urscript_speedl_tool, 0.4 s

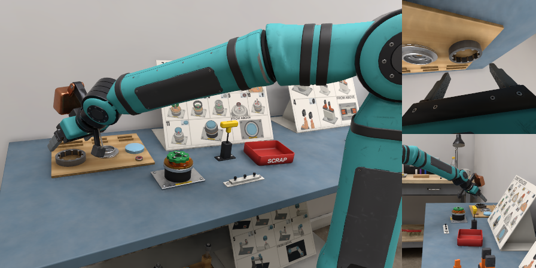R -329 340 729, -60 67 44, -59 0 -81, 91. Camera 1258, 3 37 93, 100 -8 0

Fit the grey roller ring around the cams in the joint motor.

speedl(in_tool([0.000, 0.000, 0.001, 0.01, 0.01, 0.00]), a=5)
rq_move(45)
